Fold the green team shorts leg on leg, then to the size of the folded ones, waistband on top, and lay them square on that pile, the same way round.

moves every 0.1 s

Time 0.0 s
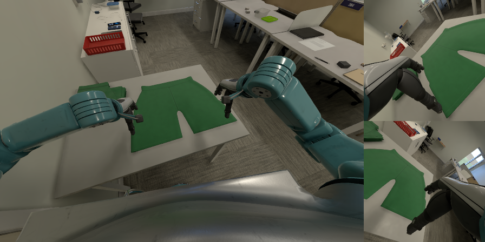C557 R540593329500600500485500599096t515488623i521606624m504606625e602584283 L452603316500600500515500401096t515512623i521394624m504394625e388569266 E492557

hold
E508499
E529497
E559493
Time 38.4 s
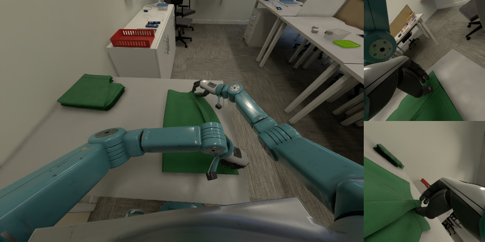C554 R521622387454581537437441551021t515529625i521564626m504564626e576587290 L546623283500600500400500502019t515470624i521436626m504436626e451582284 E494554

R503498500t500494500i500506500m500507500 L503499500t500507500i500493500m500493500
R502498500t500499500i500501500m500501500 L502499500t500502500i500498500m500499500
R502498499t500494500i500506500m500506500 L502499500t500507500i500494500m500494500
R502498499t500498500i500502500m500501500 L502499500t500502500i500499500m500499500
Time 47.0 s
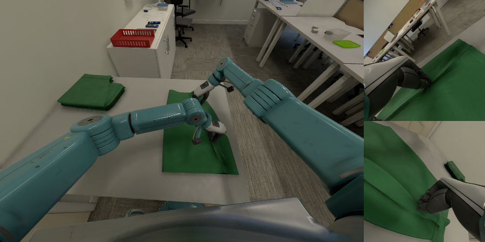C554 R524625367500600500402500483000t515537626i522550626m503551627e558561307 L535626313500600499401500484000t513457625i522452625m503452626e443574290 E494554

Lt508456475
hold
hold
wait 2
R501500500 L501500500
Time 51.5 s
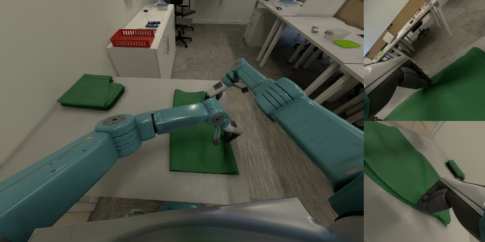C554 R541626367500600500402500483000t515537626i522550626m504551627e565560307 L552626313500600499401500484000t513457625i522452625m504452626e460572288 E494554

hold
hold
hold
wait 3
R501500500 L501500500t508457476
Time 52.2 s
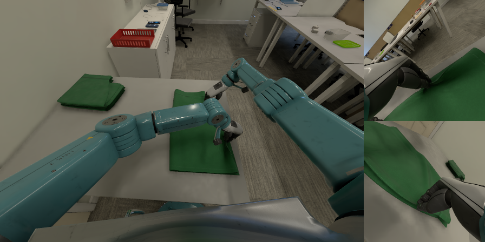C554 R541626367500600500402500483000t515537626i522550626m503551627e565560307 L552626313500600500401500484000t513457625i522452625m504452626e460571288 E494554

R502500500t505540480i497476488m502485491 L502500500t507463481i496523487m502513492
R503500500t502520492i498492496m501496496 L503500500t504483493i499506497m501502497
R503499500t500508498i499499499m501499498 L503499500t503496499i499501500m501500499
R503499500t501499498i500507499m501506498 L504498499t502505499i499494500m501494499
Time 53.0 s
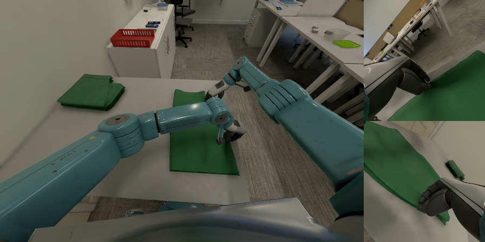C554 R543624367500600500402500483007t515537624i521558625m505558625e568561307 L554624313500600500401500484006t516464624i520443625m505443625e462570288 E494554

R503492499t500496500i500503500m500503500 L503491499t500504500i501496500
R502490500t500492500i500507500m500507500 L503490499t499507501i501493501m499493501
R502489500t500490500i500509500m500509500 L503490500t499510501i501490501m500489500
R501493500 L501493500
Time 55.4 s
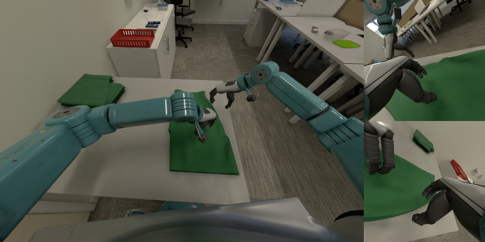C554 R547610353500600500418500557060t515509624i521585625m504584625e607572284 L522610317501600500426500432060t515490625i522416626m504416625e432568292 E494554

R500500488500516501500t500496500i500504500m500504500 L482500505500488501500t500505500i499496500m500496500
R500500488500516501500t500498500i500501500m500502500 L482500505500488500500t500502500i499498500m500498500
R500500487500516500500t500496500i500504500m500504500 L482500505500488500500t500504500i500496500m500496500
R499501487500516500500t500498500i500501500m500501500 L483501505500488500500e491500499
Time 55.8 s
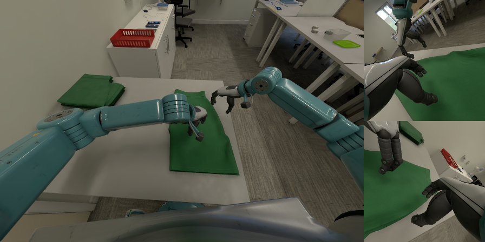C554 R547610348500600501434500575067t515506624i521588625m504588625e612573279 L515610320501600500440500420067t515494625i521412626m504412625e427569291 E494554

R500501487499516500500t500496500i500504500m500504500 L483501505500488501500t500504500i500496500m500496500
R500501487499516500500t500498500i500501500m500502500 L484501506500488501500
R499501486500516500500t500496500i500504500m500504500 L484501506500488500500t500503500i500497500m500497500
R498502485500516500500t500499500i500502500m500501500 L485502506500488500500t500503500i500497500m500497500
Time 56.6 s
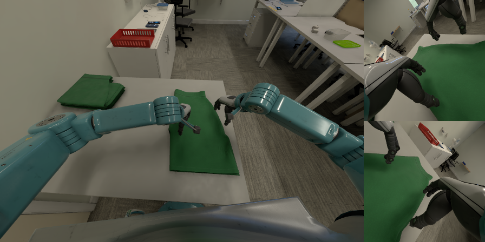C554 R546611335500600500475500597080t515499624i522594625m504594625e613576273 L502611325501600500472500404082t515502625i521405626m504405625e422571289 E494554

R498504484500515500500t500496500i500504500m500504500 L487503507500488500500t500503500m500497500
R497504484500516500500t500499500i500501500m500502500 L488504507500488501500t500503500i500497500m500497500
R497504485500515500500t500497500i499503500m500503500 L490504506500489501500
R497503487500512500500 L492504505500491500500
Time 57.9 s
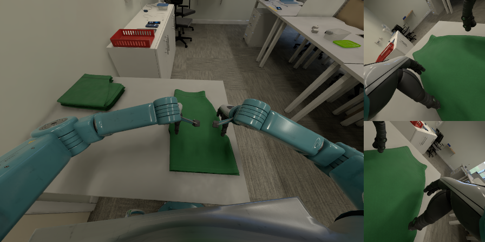C554 R544614326500600500505500600090t515494624i521599625m504599625e608583272 L495614329500600500495500400089t515505624i521401626m504401625e422574287 E494554

R499505500 L498505499e497499500
R499507499 L498506499
R499508499 L497507500
R499509499 L497509500
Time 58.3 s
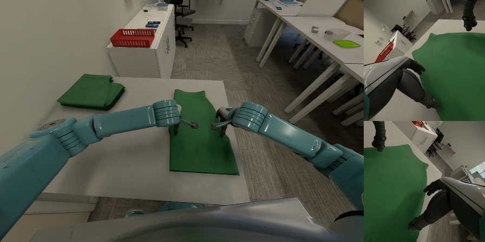C554 R544617326500600500505500600090t515494624i521599625m504599625e608584271 L494617328500600500495500400089t515505624i521401626m504401625e421574287 E494554

R499509500 L497510500
R499509500 L497509500
R499509500 L498509500
R500509500 L498509499
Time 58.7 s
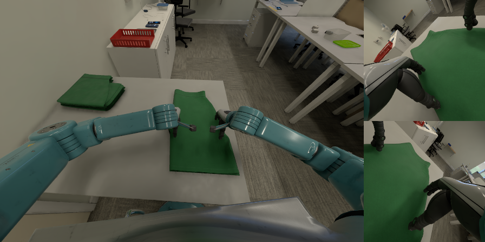C554 R543621326500600500505500600090t515494624i521599625m504599625e608586270 L493621328500600500495500400089t515505624i521401626m504401625e420576285 E494554

R500509499 L499509499
R500509499 L499509500
R500509500 L500510500
R500509500 L500509500
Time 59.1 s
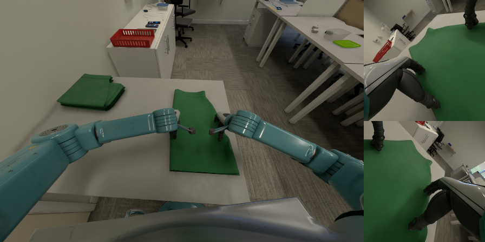C554 R543625326500600500505500600090t515494624i521599625m504599625e608587269 L493625328500600500495500400089t515505624i521401626m504401625e420577284 E494554

R500509500 L501508500
R500507500 L500507500
R500505500 L500506500
R500504500 L500504500
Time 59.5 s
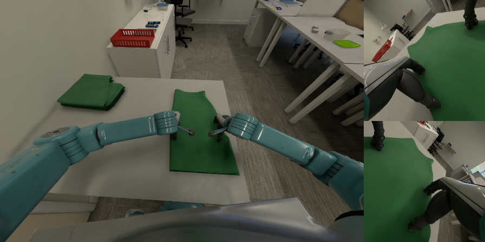C554 R543627326500600500505500600090t515494624i521599625m504599625e608588268 L493627328500600500495500400090t515506624i521401626m504401625e420579284 E494554

L500503500
Rt501501500
Ri500501500
Rm500501500 Li500499500
Rt501501501 Lm501500501
R500503500 Lt501500500
L500503500
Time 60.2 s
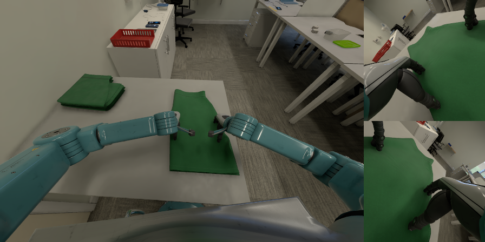C554 R543628326500600501505499600091t515494624i521599625m504599625e608588268 L493627329500600500495500400090t515506624i521401626m504401625e420579284 E494554

L500504500i500500499
R500504501t500502500i500498500m500498500 Lt500498500i500502499m501502500
Rt500504501i500496501 Lt500494501i500502501m500501500
Rt501513502i500490502m500495501 L500504500t500484502i500509502m500505500
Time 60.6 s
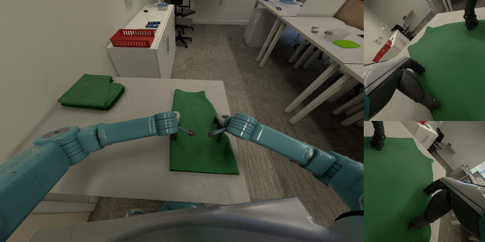C554 R543628326500600501505499600090t515494624i521598625m504598625e607588268 L493628329500600501495501400089t515505624i521401625m504401625e420579284 E494554

Rt501523502i499485502m500492501 Lt501479501i499513502m500508500
Rt501525501i499485501m500491500 Lt501479501i500513501m500508500
Rt501529499i499482500m500490500 Lt501477499i500515500m500509500
Rt502524498i500485499m500492500 Lt501485498i500511499m500507500
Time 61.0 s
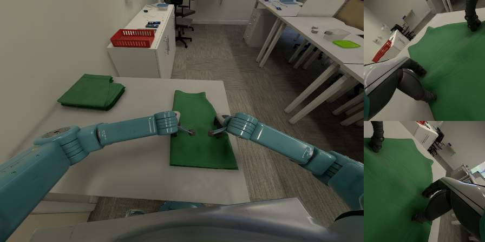C554 R543627326499600500505500600057t515514626i520584627m504589625e607588268 L493627329501600500495500400059t515485626i521413627m504410625e420579284 E494554

Rt501514497i500490498m500494499 Lt501494498i500506499
Rt501508497i500491498m500492499 Lt500496498i500508498m500508499
R501505499t500497499i500499499m500497500 Lt500503500i500503499m500504500
Rt499485501i501509500m500505501 Lt499512501i500495500m500497501
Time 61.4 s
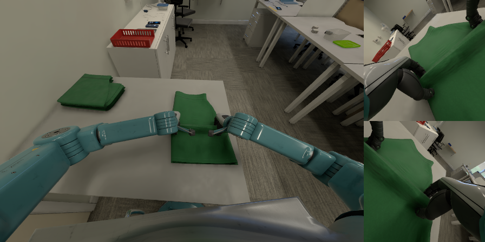C554 R543627326499600501505499600035t516527623i520574625m504580624e607588268 L493627329501600500495501400043t516478624i521421625m504418624e420579284 E494554

Rt499477501i501517500m500511501 Lt499519501i500488500m500491501
Rt499476500i501517500m500511500 Lt500519500i500488500m500490500
Rt500480499i500513499m500508500 Lt500516499i500490499m500492500
Rt500485499i500509499m500505500 Lt500511499
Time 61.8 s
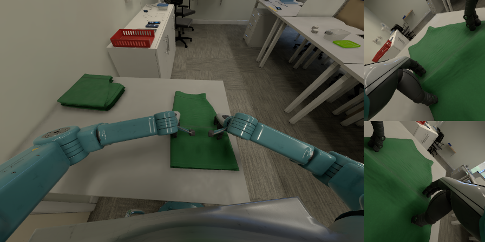C554 R543627326500600501505500600073t515503624i521591625m504591625e607588268 L493628329500600500495500400073t515497624i521409625m504409625e420579284 E494554

Rm501504500 Li500496500m500496501
Rt500501500i500499500m500499500 Lt500499500i500501501m500501501
Rt501514501i500491501m500496501 Lt501489501i500508501m500503501
Rt501529500i499481501m500491500 Lt501475500i500517500m500508500
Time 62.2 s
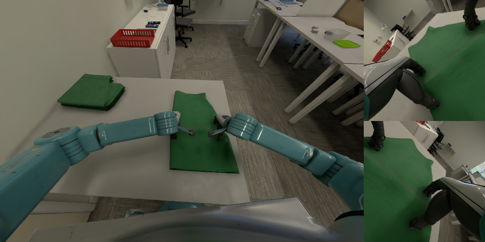C554 R543628326500600501505499600078t515499624i521593625m504592625e607588268 L493628329500600501495501400077t515500624i521408626m504409625e420579284 E494554

Rt502541496i499473499m500487499 Lt502464497i500524499m500512499
Rt502534495i500477498m500488499 Lt502467495i500522498m500513499
Rt502521495i500483497m500487499 Li500518497m500513499
Rt500505499m500489500 Lt500494499m500511500
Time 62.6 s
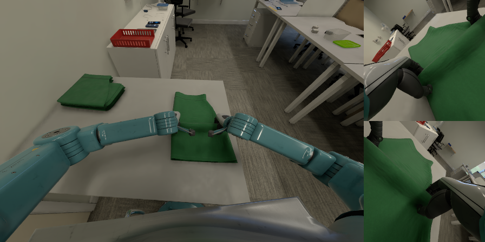C554 R543628326500600501505499600020t517537621i521568624m504576624e607588268 L493628329501600500495500400023t517466621i521431624m504424624e420579283 E494554

Rt499497501i500495499 Lt499502501i500505499
Rt499494502i500500501m500497501 Lt499506502i500500501m500503501
Rt499486503i500509502m500506502 Lt499513503i500491502m500495501
Rt499477503i500518502m500513502 Lt499521502i500483502m500488501
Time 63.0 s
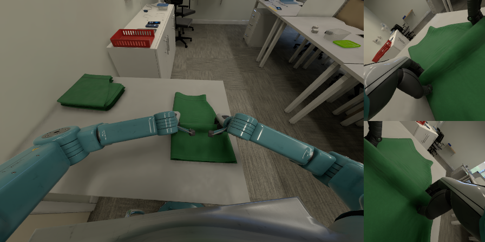C554 R543628326500600501505499600021t516532622i521566624m504570624e607588268 L493628329500600500495500400023t516469623i521434624m504429624e420579284 E494554

Rt499476502i501520501m500515501 Lt499522502i500481501m500486501
Rt499479501i501517500m500513500 Lt499520500i500483500m500487500
Rt499484500i501512500m500509500 Lt500515499i500487499m500491500
Rt500489500i500508500m500506500 Lt500510499i500490499m500494500
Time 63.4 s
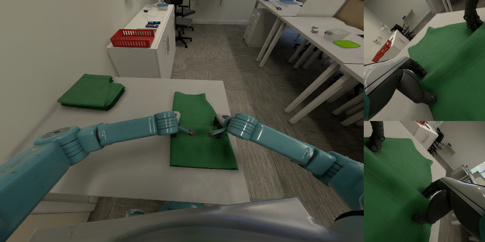C554 R543627326500600501505499600063t515508625i521586625m504586625e607588268 L493628329501600500495500400064t515493624i521415625m504413625e420579284 E494554

Rt500493499 Li500493500
Rt500501500i500501500m500501500 Lt500499501i500501501m500499501
Rt501516500i500491500m500495500 Lt501483500i500513500m500505500
Rt502532497i500481499m500489499 Lt502468497i500523499m500510500
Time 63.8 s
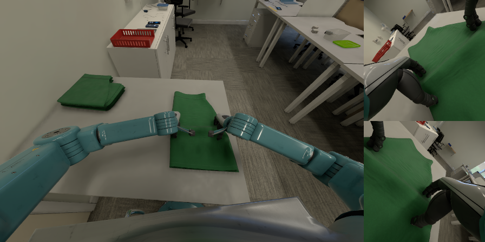C554 R543627326500600501505499600067t515506624i521587625m504588625e607588268 L493628329500600501495501400066t515494624i521413625m504413625e420579284 E494554

Rt503544490i499473496m500485498 Lt503456490i499530495m500514498
Rt503538489i499475495m500484498 Lt503465490i499526495m500515498
Rt502520493i500483495m500486498 Lt501483495m500512499
Rt500502501i500492499m500491500 Lt500498501i500508499
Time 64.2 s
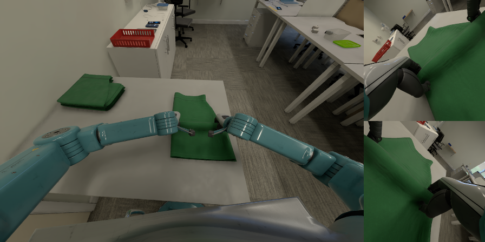C554 R543628326500600501505499600007t517545617i521564623m504570623e607588268 L493628329500600500495500400010t517458619i520437623m504430623e420579283 E494554

Rt499498502i500495499m500496500 Lt499501502i500505500m500503501
Rt498487504i500503501m500504501 Lt499511503i501496501m500496501
Rt498477505i500513502m500510502 Lt498521504i501487502m500490502
Rt499475504i500516502m500512502 Lt499523503i501483502m500488502
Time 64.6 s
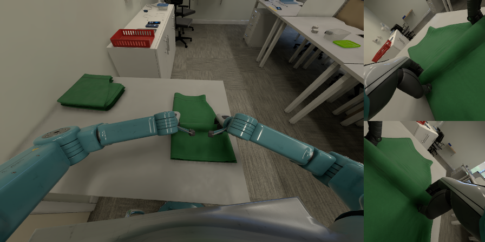C554 R543628326500600501505499600020t516533622i521566624m504571624e607588268 L493628329500600500495500400022t516469622i521434624m504430624e420579283 E494554

Rt499477503i500516502m500511502 Lt499521502i500484502m500489502
Rt500482501i501512501m500507501 Lt500515501i500487501m500492501
Rt500486501i501509501m500505501 Lt500511500i500490500m500494501
Rt500491500i501506500
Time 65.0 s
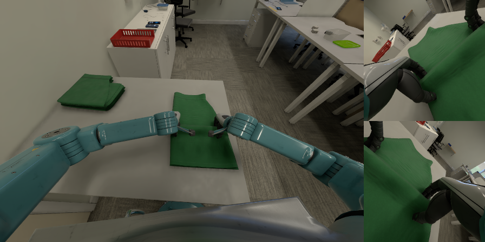C554 R543627326500600501505499600056t515511624i521581626m504582625e607588268 L493627329501600500495500400056t515490624i521419626m504419625e420579284 E494554

Lt500503500
Rt500508500i500498500m500499500 Lt500492500i500502500m500501500
Rt501523498i499488499m500494499 Lt501480498i500511499m500505499
Rt502537493i499479497m500489498 Lt502469495i500519498m500509499
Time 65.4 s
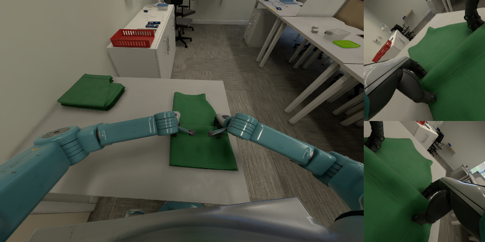C554 R543627326500600501505499600052t515514625i521580625m504581625e607588268 L493627329500600501495501400051t515485624i521420625m504420625e420579284 E494554

Rt503539488i499476494m500487497 Lt503467492i500521496m500511498
Rt502523492i500483496m500489498 Lt501482496i500514498m500509499
Rt500504500i500493499m500493500 Lt500496500i500507499m500506500
Rt499495504i500498501m500497502 Lt499504503i500502501m500503501
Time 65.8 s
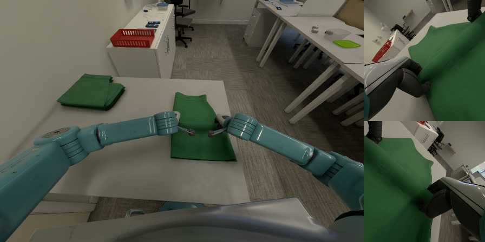C554 R543628326500600501505499600007t517543618i521563623m504568623e607588267 L493628329500600500495500400011t517460620i521435623m504431623e420579283 E494554

Rt499493504i500499501 Lt499506503i500501501
Rt499494503i500500501 Lt499506502m500501501
Rm500498501 Lm500502501
Rt500496502 Lt500503501
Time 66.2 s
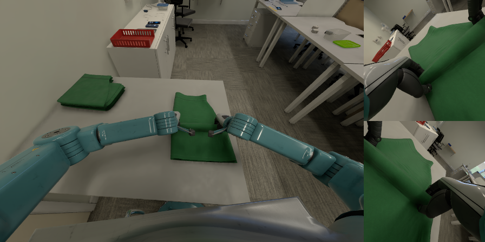C554 R543628326500600501505499600013t516536622i521562624m504566625e607588268 L493628329501600500495501400016t516466622i521436624m504433625e420579283 E494554

Ri500501501 Lt500503501i500499500m500501500
Rt500496501 Lt500503501
hold
Ri500502501 Lt500503501i500498501m500500501
Rt499493501i501506500m500503500 Lt499507501i500495501m500497501
Rt499486502i501511501m500509501 Lt499512501i500490501m500492501
Rt499483501i500514500m500511500 Lt500514501i500488501m500490501
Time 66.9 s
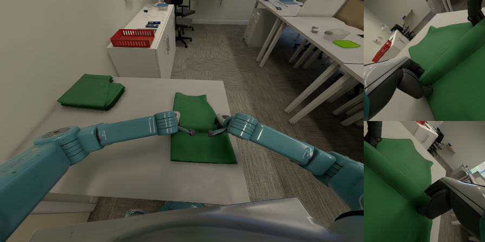C554 R543628326500600501505499600022t515530623i521566625m504568625e607588268 L493628329500600500495500400026t515472624i521433625m504431625e420579284 E494554

Rt500484501i500512501m500510501 Lt500513501i500489501m500490501
Rt500487500i500510500m500508500 Lt500510500i500491500m500493500
Rt500490500i500507500 Lt500507500i500493500m500495500
Rt500492500i500506500 Lt500505500i500494500m500496500
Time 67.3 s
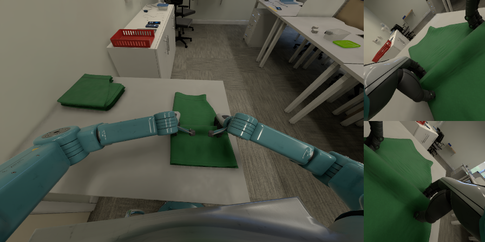C554 R543627326500600501505499600047t515516624i521578625m504579625e607588268 L493627329500600500495500400047t515485624i521423625m504422625e420579284 E494554

Rt500500501i500499501m500498501 Lt500499500i500498500m500498500
Rt501509500i500495500m500498500 Lt501489499i500505500m500503500
Rt502523497i500487499m500494499 Lt502478496i500513498m500507499
Rt503534491i500480496m500490498 Lt503468492i500520496m500511498
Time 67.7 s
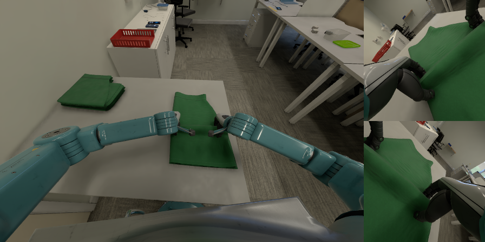C554 R543627326500600501505499600039t515522624i521574625m504576625e607588268 L493628329500600500495500400036t515476623i521426625m504424624e420579284 E494554

Rt503533489i500479495m500489498 Lt503469490i499521495m500512498
Rt501518494i500486496m500491498 Lt501483495i499513497
Rt500502501i500494499m500496500 Lt500496500i500506499m500504500
Rt499499502i499496500m500498501 Lt500500501i500505500m500502501
